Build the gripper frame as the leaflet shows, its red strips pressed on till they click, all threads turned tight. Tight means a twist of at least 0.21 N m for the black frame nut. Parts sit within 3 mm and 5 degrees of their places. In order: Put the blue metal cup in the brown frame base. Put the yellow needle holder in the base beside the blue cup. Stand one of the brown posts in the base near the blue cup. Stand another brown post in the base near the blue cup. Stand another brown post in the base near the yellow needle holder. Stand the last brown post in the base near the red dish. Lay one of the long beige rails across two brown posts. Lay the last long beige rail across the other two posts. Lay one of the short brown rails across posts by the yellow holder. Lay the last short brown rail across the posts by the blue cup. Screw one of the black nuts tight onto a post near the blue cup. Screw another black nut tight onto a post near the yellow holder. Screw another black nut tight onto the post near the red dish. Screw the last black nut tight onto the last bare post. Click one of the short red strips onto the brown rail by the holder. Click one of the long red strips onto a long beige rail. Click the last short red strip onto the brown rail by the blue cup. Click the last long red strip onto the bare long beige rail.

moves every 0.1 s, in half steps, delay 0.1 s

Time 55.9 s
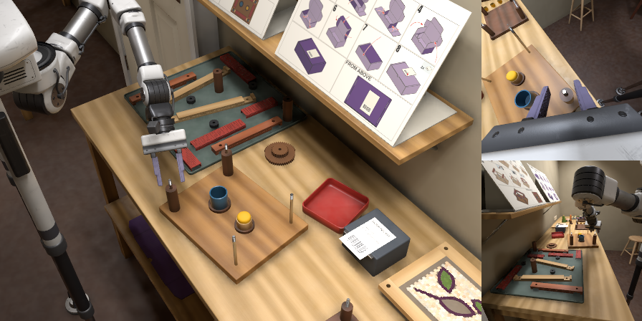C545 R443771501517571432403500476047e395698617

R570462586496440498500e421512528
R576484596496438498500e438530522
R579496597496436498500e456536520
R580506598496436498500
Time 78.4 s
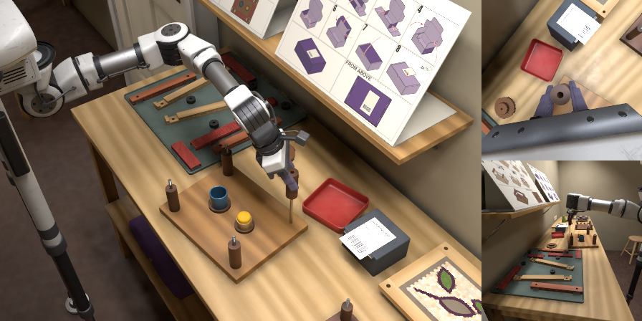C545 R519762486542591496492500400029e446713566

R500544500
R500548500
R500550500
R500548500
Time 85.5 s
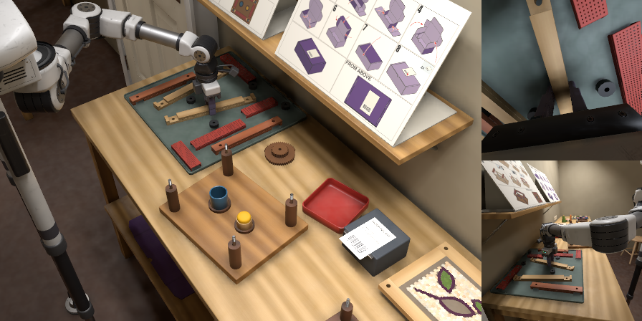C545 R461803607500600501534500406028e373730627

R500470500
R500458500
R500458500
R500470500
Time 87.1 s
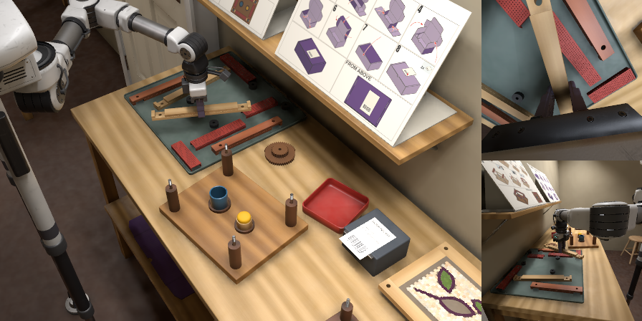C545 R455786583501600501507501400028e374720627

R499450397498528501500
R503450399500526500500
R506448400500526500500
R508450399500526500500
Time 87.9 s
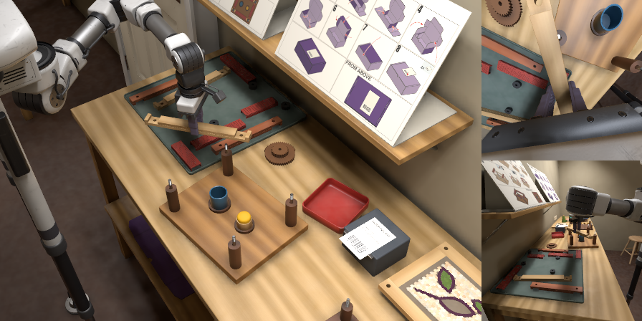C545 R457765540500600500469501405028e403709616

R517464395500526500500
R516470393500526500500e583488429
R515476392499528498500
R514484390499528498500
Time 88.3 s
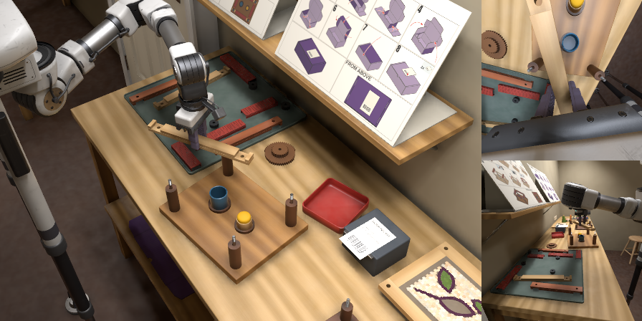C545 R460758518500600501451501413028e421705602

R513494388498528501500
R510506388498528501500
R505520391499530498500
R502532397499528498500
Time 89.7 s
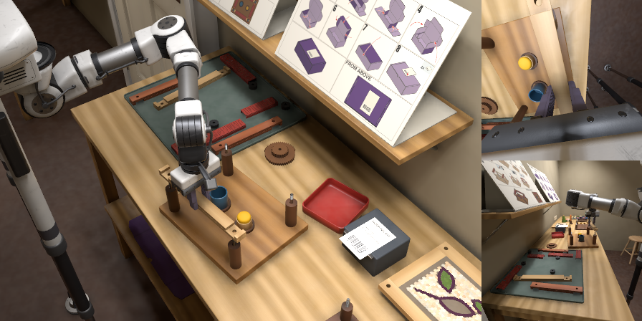C545 R461768478501600500425501433028e445708568

R497514502
R497518502
R498516501
R500510500501500497500
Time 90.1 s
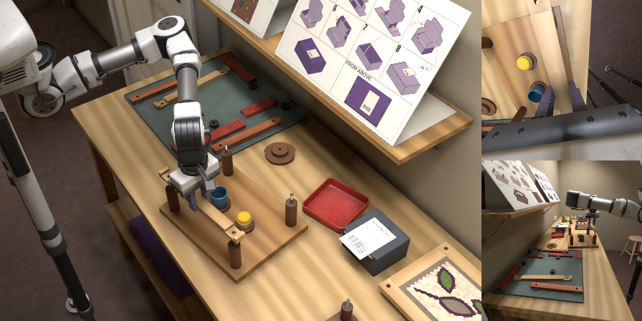C545 R461770478501600500425501433028e445709568

R497508499500500496500
R496508498500500493500
R497510499500500493500
R497514499499500494500
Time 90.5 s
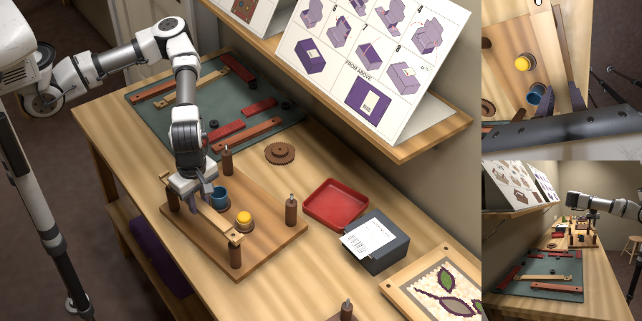C545 R460773478504600500425503434028e445710568

R497518499
R497520499
R496518500502500503500
R496518500501500509500
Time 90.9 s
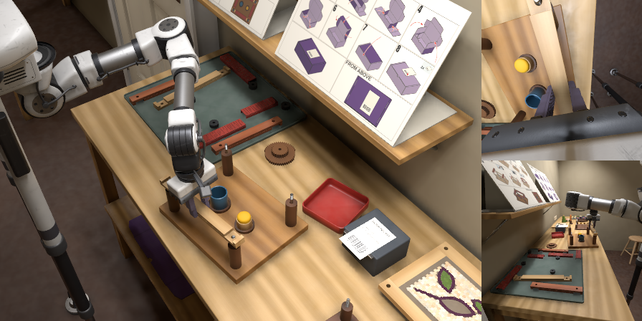C545 R461776478508600499426505433028e445711569

R496518500500500514500
R496516500500500512500
hold
hold
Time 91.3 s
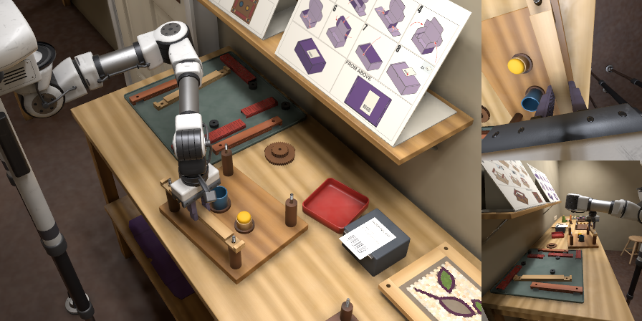C545 R461779478501600500425501434028e445713568

R497506499498500501517
hold
hold
hold
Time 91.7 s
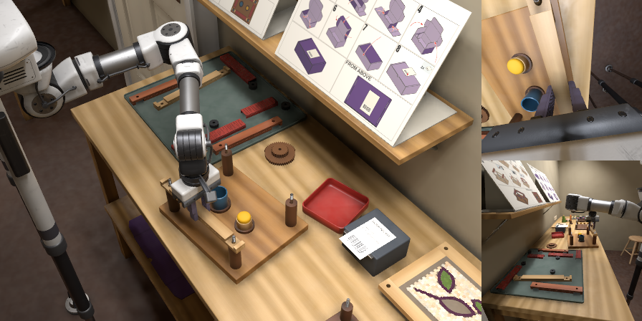C545 R460779478500600500425500434034e445713568

hold
hold
R500496500
R500482500
R500466504
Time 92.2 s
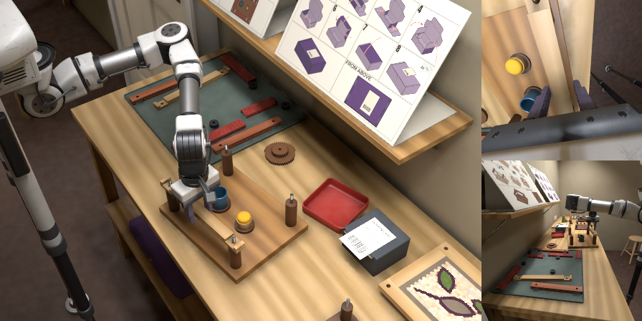C545 R460779478500600499425500434045e445714568

R498464520502492499500
R495470541500482500500e483488537
R488472568500472500500e469490564
R482472592500468500500
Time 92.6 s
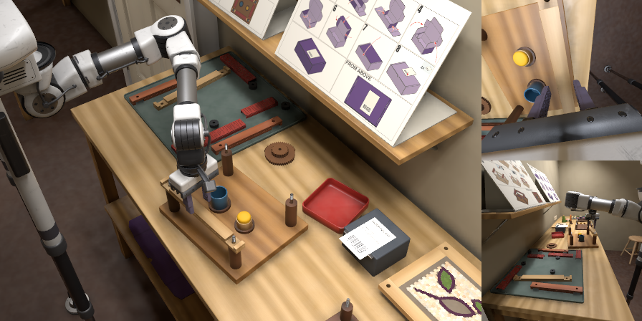C545 R460773482501600500429500429045e443710572

R477476606500466500500
R474482610501466502500
R472492610501468502500
R472498610500470500500
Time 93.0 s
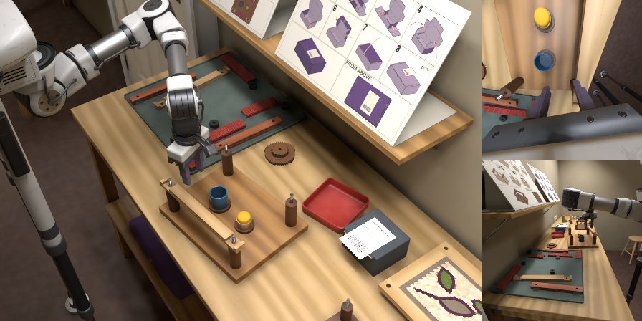C545 R455768504501600500448500414045e431707591

R470504611500470500500
R470508611501470502500
R469514609501472502500e400514570
R471518608501472502500
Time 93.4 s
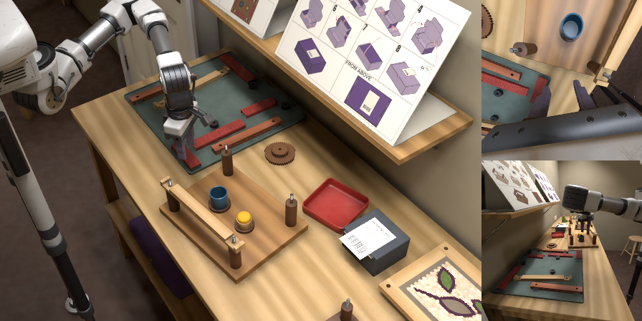C545 R450768527501600500468500405045e412707610

R471522608500472500500
R473526609500472500500
R473528609502472499500
R475530607503472501500
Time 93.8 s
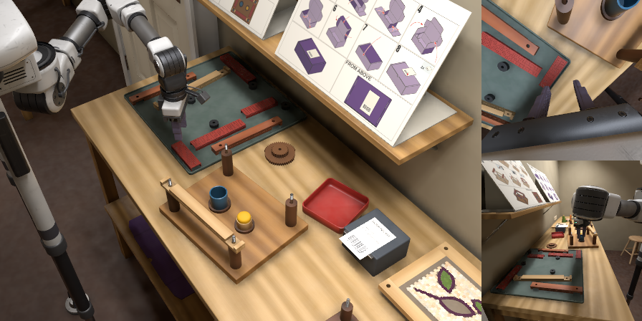C545 R444773550501600499488500401045e388711623

R478532608501472502500
R481534609500472500500
R484534607500472500500e413526507
R486534606502472499500
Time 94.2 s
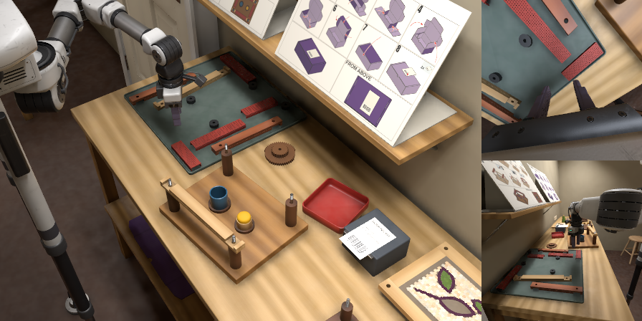C545 R439779573501600500509500400045e366714627

R489536608503472501500
R493536610501470502500
R498534610500470500500
R502532609500470500500
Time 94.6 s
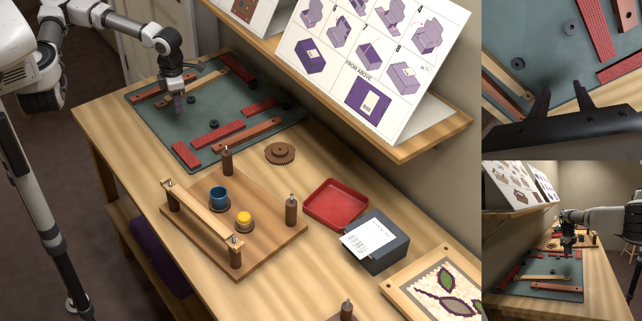C545 R437787595500600500530500404045e352719627

R508530611502468499500
R515528611503466501500
R522520607503466501500
R528514598500468500500
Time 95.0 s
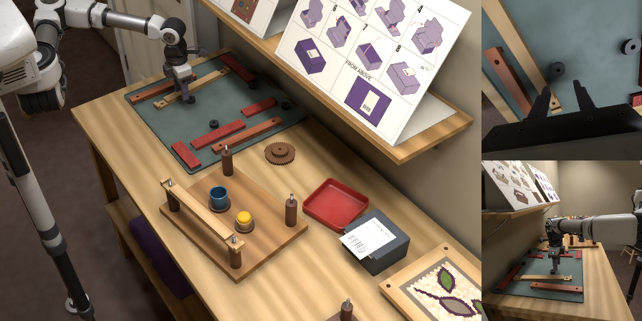C545 R439793619500600500551500414045e349722627

R529510576502478499500
R523506552
R516502525
hold
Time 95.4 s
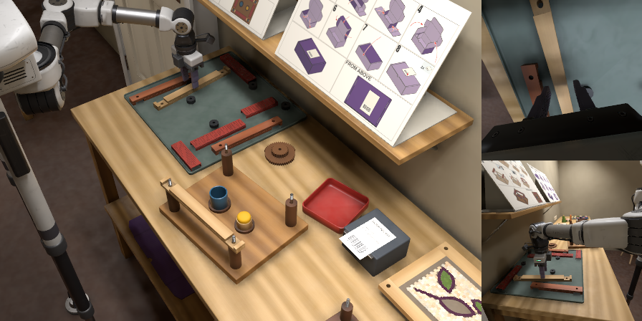C545 R444796635500600501564501423045e354724628

hold
hold
hold
R500518500
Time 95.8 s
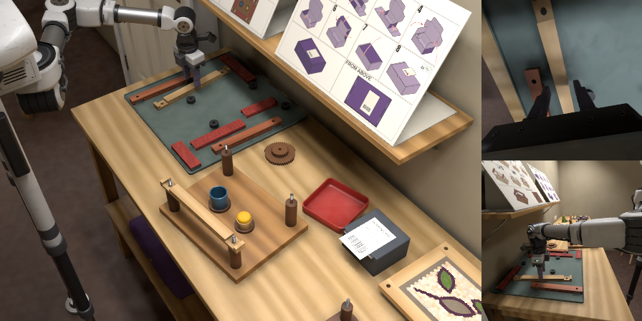C545 R445796636500600501564501423045e355724628

R500536500500502500500
R500538500
R500530500
hold
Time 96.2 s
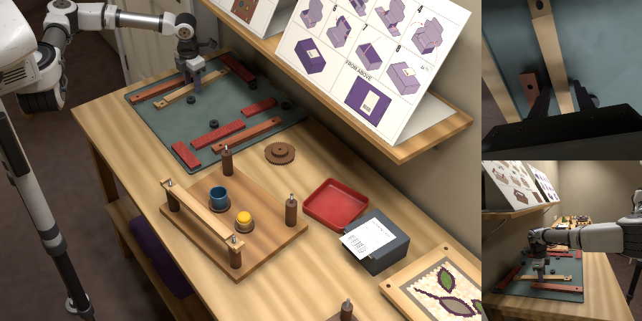C545 R445802636500600501563501423045e355727628

R501506497
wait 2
R500500500500500500460
R500500500500500500460
R500500500500500500460
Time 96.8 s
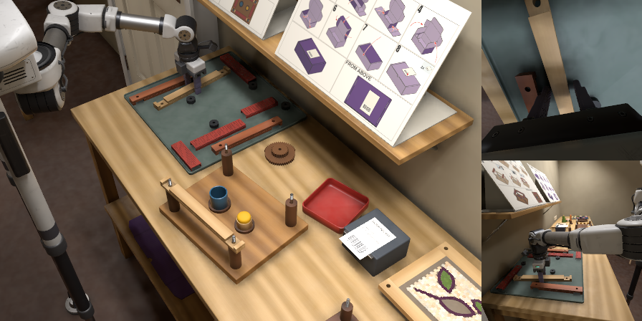C545 R445803636500600501563501423045e356728628

hold
hold
R500500500498500501471
R500496500
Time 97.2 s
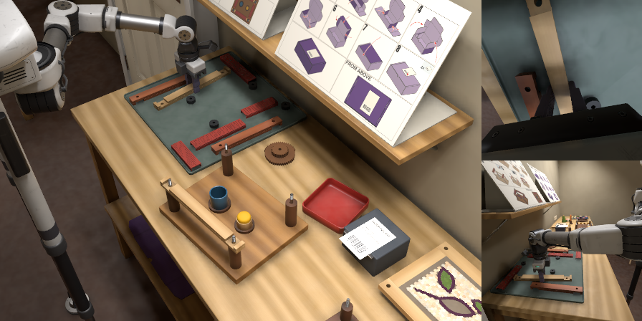C545 R445803636500600501563501423028e356728628

R500482500500500500500e495498503
R500464500
R499456503
R499462503
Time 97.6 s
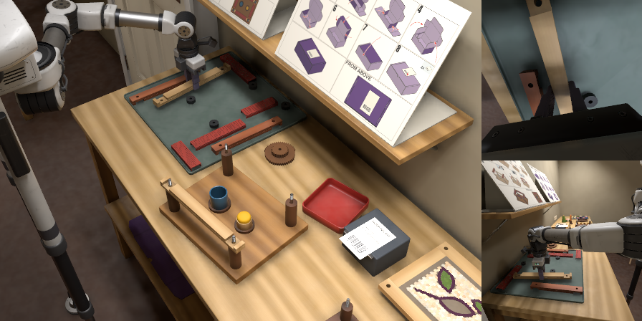C545 R445798636500600501563501423028e355727628

R500478500
R500492500
hold
hold
R499498487500506500500
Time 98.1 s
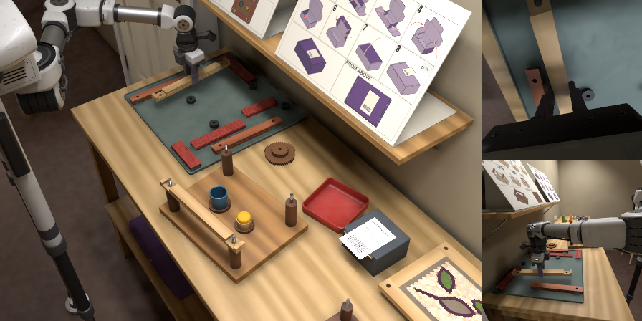C545 R445794636500600501563501423028e355724628

R498496471500514500500
R498496447500524500500
R499496427500532500500
R505494414500538500500
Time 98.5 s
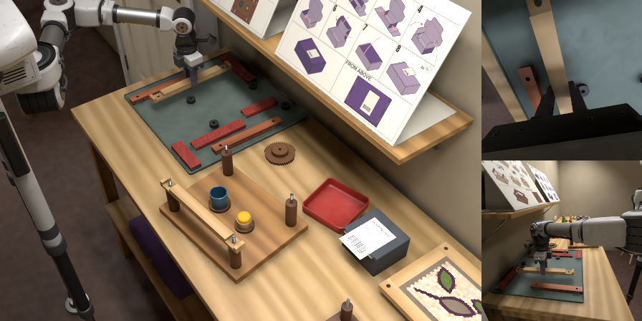C545 R444794630500600501556501417028e354724628

R512490410498538501500
R520482407498538501500
R525476407498538501500
R532470407499538498500
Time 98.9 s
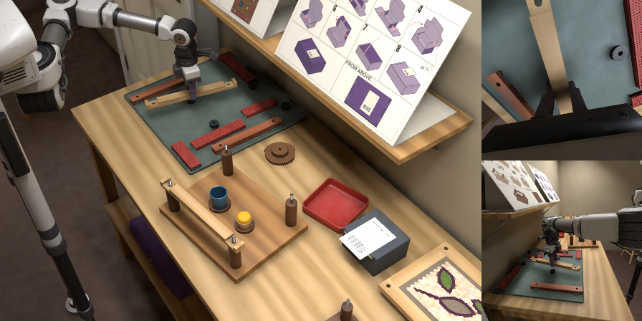C545 R447792612500600501531501405028e358722628

R537468408499538498500
R544464409500538500500e572490495
R549460408500538500500
R550460410500538500500
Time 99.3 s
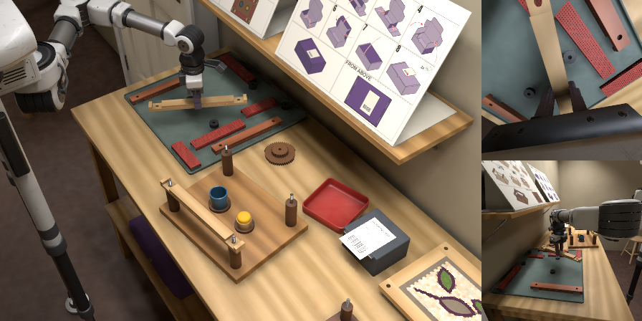C545 R454785592501600501504501400028e370719627

R553460411498536501500
R555460411498534501500
R557462413500532500500
R555464411499532498500
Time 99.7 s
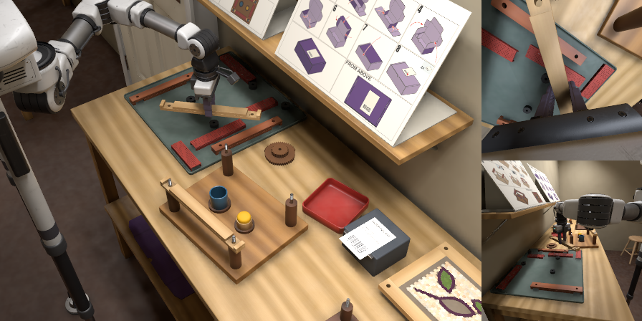C545 R465777573500600500477500403028e389715623

R554466410499532498500
R556468408500530500500
R556470408500530500500
R555474407500528500500
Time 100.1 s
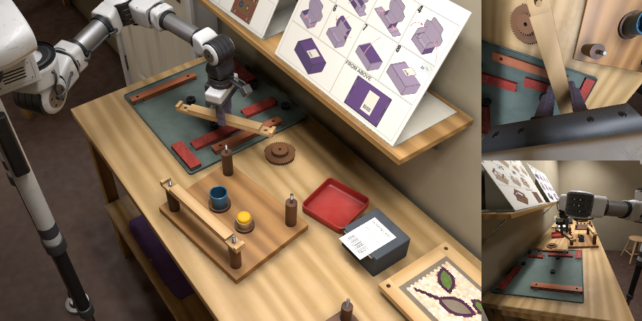C545 R476770554500600500455500410028e408712614

R551480404499528498500
R549484401499528498500e577502431
R549488401500528500500
R546492400500528500500
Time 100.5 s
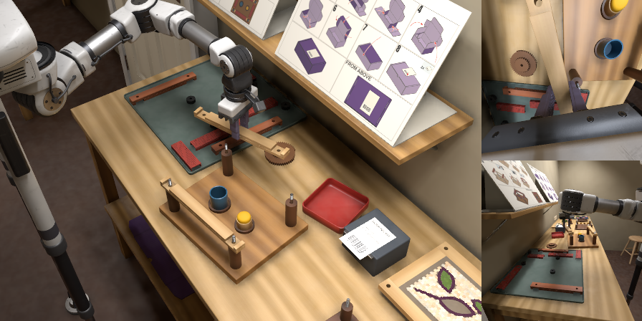C545 R487765534500600500438500422028e425710600

R541496404499526498500
R532502419499516498500
R521508440
R510516468
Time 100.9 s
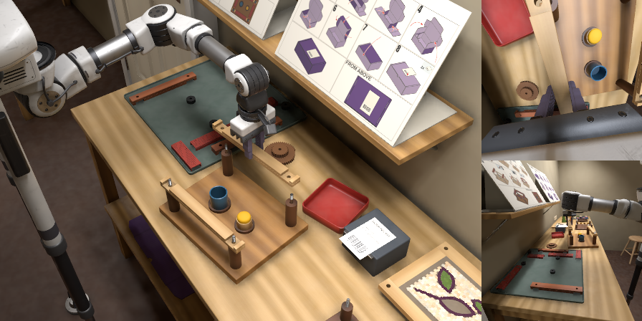C545 R495764514500600500425500434028e437711584

R504522488
R502516499
R500506500
hold
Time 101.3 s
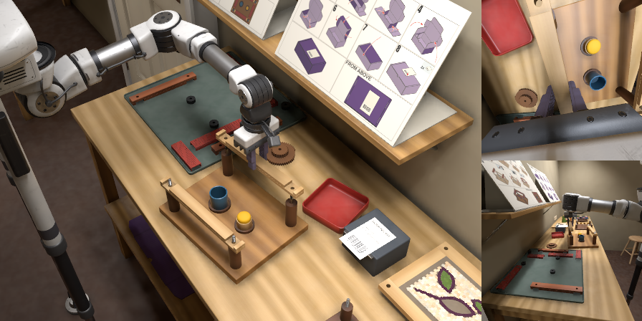C545 R497768510500600499425500434028e439713581

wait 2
R500506500501500497500
R500514500
R500516500501502497500
R500514500
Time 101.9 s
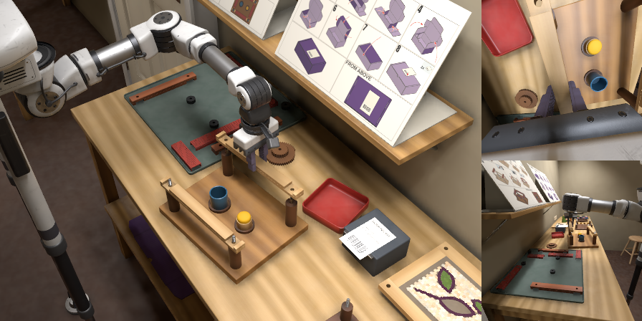C545 R497769509502600500425501434028e439713581

R497510499501500497500
R496508498500500496500
R496510498499500494500
R496512500499500494500
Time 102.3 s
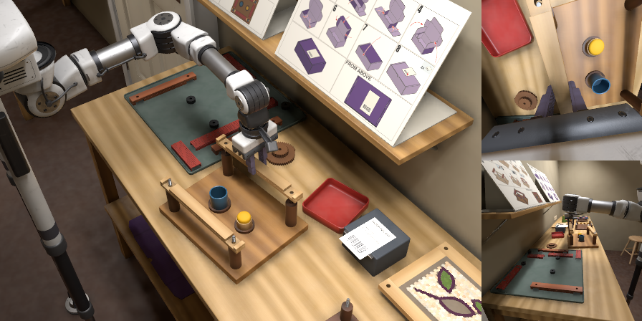C545 R496772509504600500425503434028e439714582

R497514499500500496500
R496518498
R496520498
R494520499499502503500
